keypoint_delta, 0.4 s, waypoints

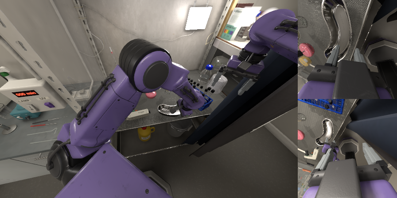R 344 287 333, 0 100 0, 83 0 -56, 94. L 193 539 373, -7 95 30, 21 31 -93, 48. Camera 616, 0 74 67, 100 0 0

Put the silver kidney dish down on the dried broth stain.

R499500500 L510508494498498507503499499
